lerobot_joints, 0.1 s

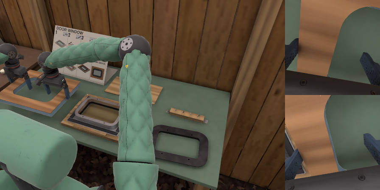R joints 122 -4 -116 87 -55 68 -93, 692 280 88, 0 -1 -100, 20 98 -1, 110. L joints 120 68 -116 101 -80 89 19, 740 521 87, 0 1 -100, -19 -98 -1, 110. Torso joints 490. Base. Camera -174 -299 870, 76 11 -64, 14 -99 1
{"right_j1.pos": 121.5, "right_j2.pos": -3.5, "right_j3.pos": -115.6, "right_j4.pos": 86.7, "right_j5.pos": -54.8, "right_j6.pos": 68.4, "right_j7.pos": -92.6, "right_grip.pos": 100, "left_j1.pos": 119.9, "left_j2.pos": 68.2, "left_j3.pos": -116.4, "left_j4.pos": 100.8, "left_j5.pos": -80.0, "left_j6.pos": 89.5, "left_j7.pos": 19.0, "left_grip.pos": 100, "t1.pos": 490.0, "forward.pos": 0.0, "left.pos": 0.0, "turn_left.pos": 0.0}

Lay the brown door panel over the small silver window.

{"right_j1.pos": 123.0, "right_j2.pos": 1.0, "right_j3.pos": -116.4, "right_j4.pos": 92.7, "right_j5.pos": -55.5, "right_j6.pos": 66.8, "right_j7.pos": -92.0, "right_grip.pos": 100, "left_j1.pos": 119.9, "left_j2.pos": 66.3, "left_j3.pos": -115.9, "left_j4.pos": 104.7, "left_j5.pos": -78.8, "left_j6.pos": 88.6, "left_j7.pos": 24.4, "left_grip.pos": 100, "t1.pos": 489.6, "forward.pos": 0.0, "left.pos": 0.1, "turn_left.pos": 0.0}
